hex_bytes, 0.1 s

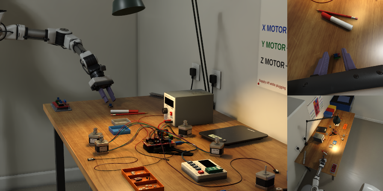R -166 505 2228, 45 76 -47, -72 -1 -70, 34. Base. Camera 548, 0 21 98, 100 0 0

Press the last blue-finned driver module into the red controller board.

7E5802828800800800B12800800800
